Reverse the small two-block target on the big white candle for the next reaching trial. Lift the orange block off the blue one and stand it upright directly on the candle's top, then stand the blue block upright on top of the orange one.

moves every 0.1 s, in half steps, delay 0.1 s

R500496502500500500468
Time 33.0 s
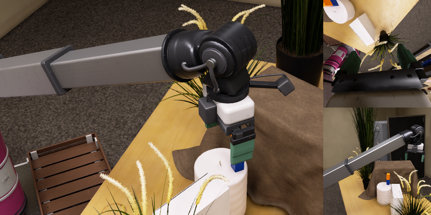C539 R520656417500600500535500406094e502617431

R503502514
R506510532
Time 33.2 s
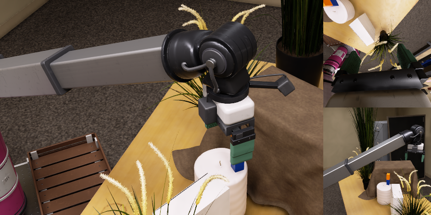C539 R520656417500600500535500406094e502617431

R511522557
R514534577
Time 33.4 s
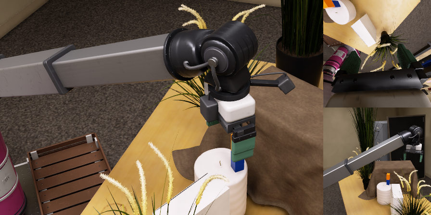C539 R521658421500600500535500406092e503619434

R517540591500498500500
R518540595
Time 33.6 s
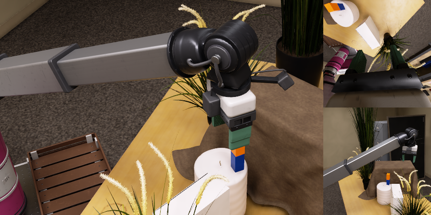C539 R523663431500600500535500406062e504622441

R517542593
R519546593
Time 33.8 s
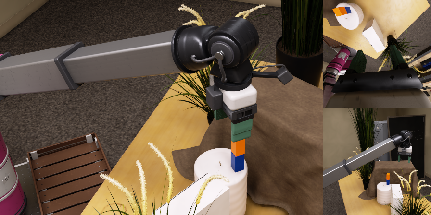C539 R525668441500600500536500407062e506627451

R519548591500498500500
R517550589
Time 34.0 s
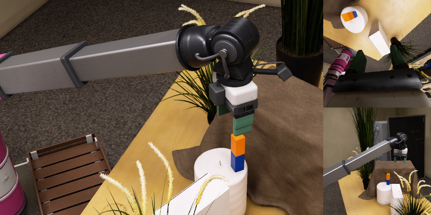C539 R527673451500600500536500407062e507632460

R515554587
R515558583
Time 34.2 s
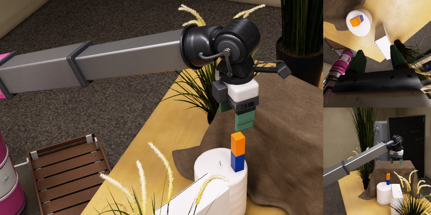C539 R529679460500600500537500407062e509638469

R515564579500498500500
R514570573
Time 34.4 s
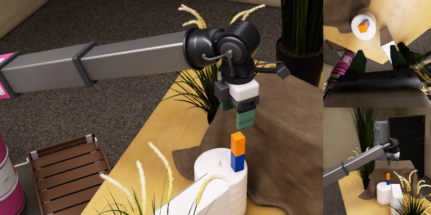C539 R530684467500600500537500407062e510644478

R512572561
R508572543
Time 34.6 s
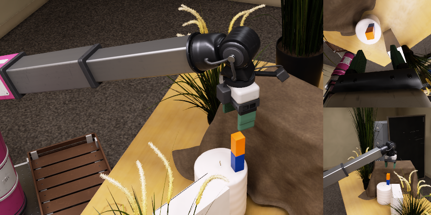C539 R532695476500600500538500407062e511651485

R504558526
R503542514
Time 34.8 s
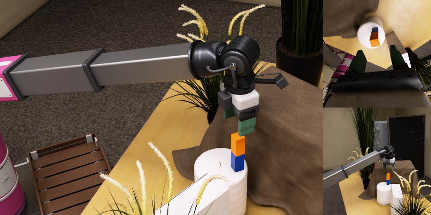C539 R533703480499600500538500407062e512659489

R500522506
hold
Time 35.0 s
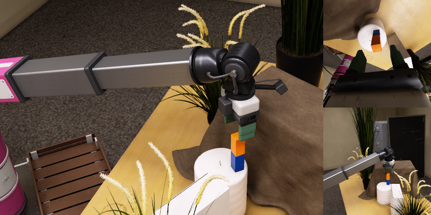C539 R533707481499600500538500407062e512664491

R500498502
hold
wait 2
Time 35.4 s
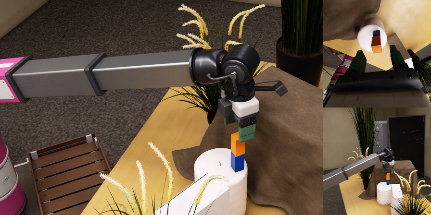C539 R533707481500600500538500407062e512665491

hold
hold
R498494504
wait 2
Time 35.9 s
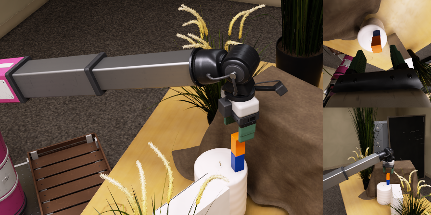C539 R533707481500600500538500407062e512665491

R500498502
R500510502
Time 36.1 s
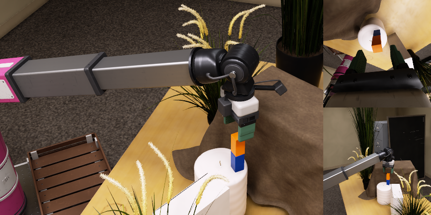C539 R533707481500600500538500407062e512665491

R500524502500498498500
R500538502
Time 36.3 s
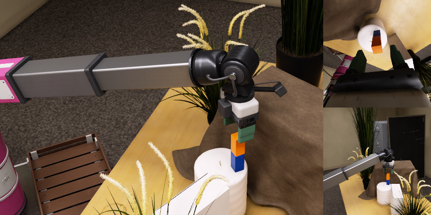C539 R533709481500600500538500407062e512666491

R500544502
R500540502
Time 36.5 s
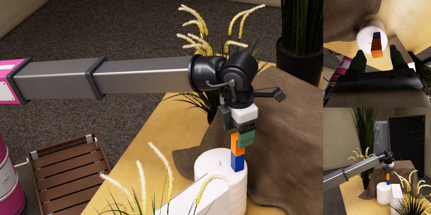C539 R533714481500600500538500408062e511670491

R500532502
R500522502
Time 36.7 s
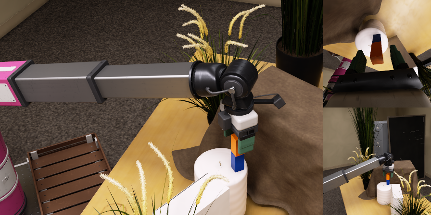C539 R533718481500600500538500408062e511674491

R500514502
R500506502
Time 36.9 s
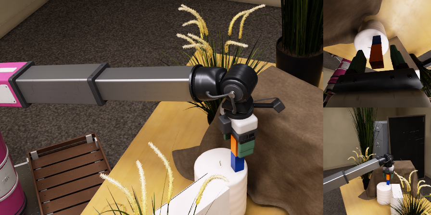C539 R533721481500600500538500408062e511677491

hold
hold
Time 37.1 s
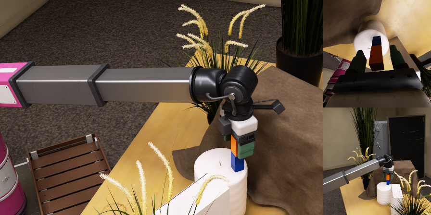C539 R533721481500600500538500408062e511678491

R498496502500500500460
R498498502500500500460
R500498502500500500460
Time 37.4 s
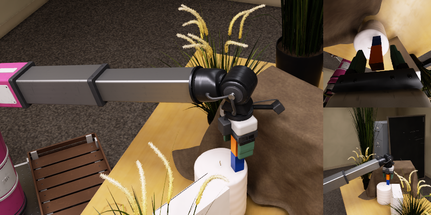C539 R533721481500600500538500408062e511678491

R500496502500500500467
R500496504
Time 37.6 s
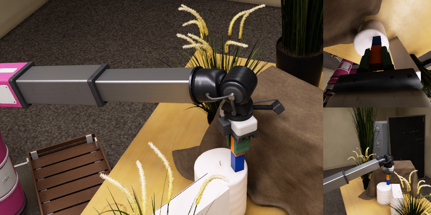C539 R533722481500600500538500408026e511678491

hold
R500496502498500500492
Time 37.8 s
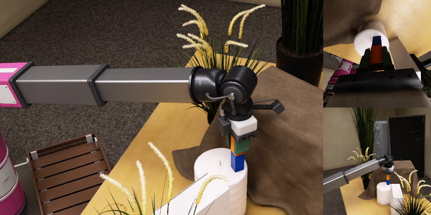C539 R533721481500600500538500408026e511678491

R498484502
R490474505
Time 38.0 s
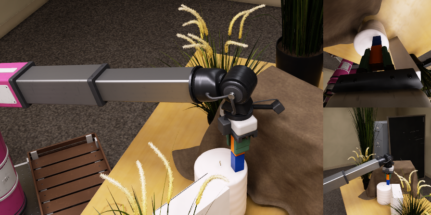C539 R533721481500600500538500408026e511678491

R469476510
R449484515
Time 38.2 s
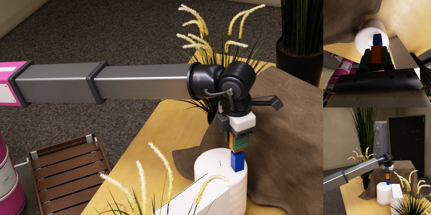C539 R531718482500600500538500408026e510676492

R437490518
R435498520
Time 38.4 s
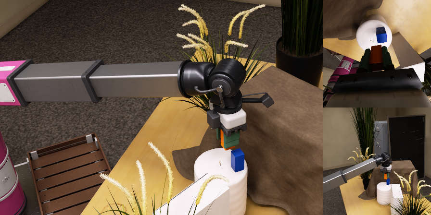C539 R525717483501600500538500408026e505675493

R445520517
R461540512500500502500
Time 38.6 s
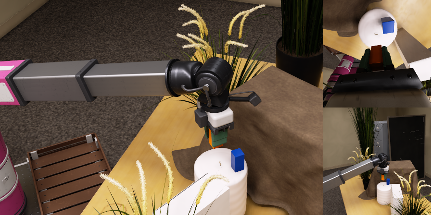C539 R518718485501600500538499408026e498675495

R480552507
R494552504
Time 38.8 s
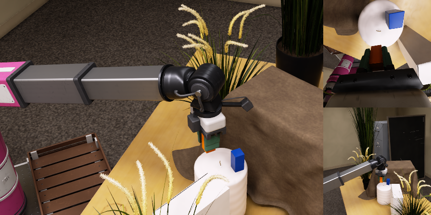C539 R514723486500600500538500408026e493679497

R500542502
R500526502
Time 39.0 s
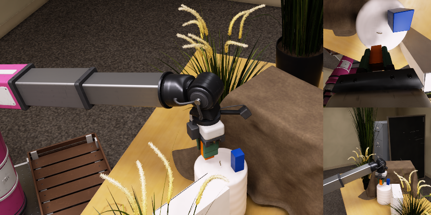C539 R514729486500600500538500408026e492685497

R500512502
hold
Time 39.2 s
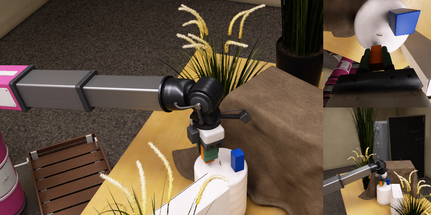C539 R514732486500600500538500408026e492688497

hold
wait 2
R500504502
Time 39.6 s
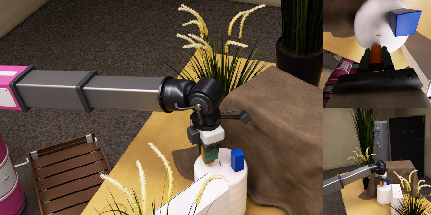C539 R514732486500600500538500408026e492688497

R500512502
R500512502
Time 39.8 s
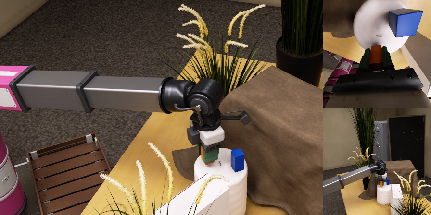C539 R514733486500600500538500408026e492689497

R500508502
R500504502
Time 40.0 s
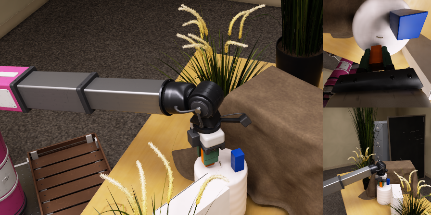C539 R514735486500600500538500408026e492690497

R500502502
R500500502
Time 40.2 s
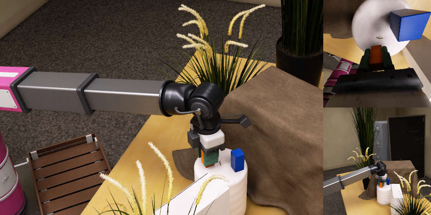C539 R514736486500600500538500408026e492691497

hold
hold
R500498502500500500536
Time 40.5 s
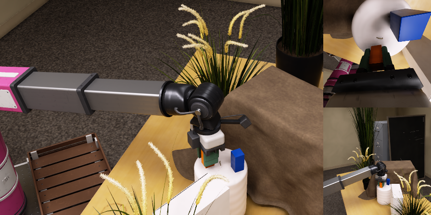C539 R514736486500600500538500408026e492692497

hold
hold
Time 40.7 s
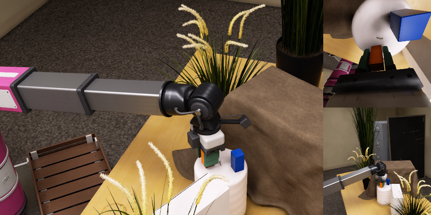C539 R514736486500600500538500408046e492692497

hold
R500494502
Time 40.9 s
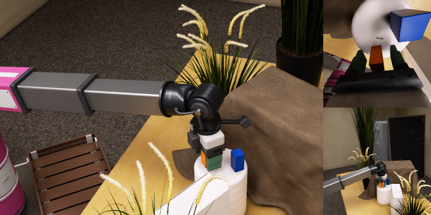C539 R514736486500600500538500408062e492692497

R500482502
R500464502
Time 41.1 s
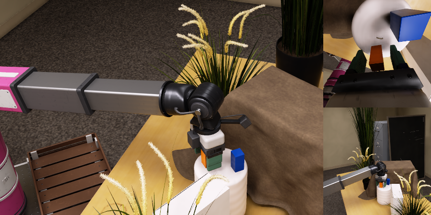C539 R514735486500600500538500408062e492691497

R504444500
R514434499
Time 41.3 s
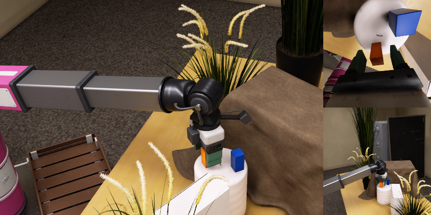C539 R514731486500600500538500408062e492688497

R539448492500502500500
R561470486500504500500
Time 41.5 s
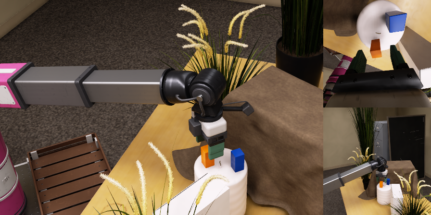C539 R515725486500600500538500408062e494682496

R569488484500506500500
R561494486
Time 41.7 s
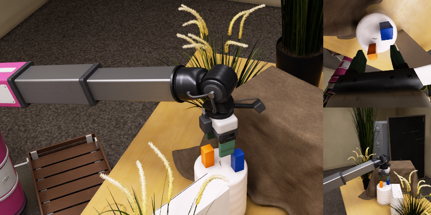C539 R524722484500600500537500407062e500679494

R545498491500502500500
R530498494
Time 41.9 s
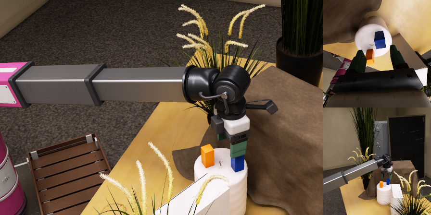C539 R529721482500600500535500406062e507678492

hold
R504496500
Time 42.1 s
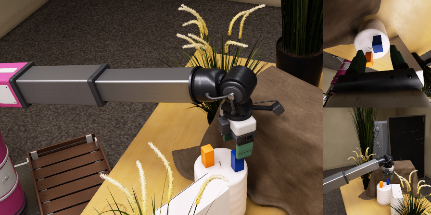C539 R533722481500600500535500406062e511678491

hold
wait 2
R500518502
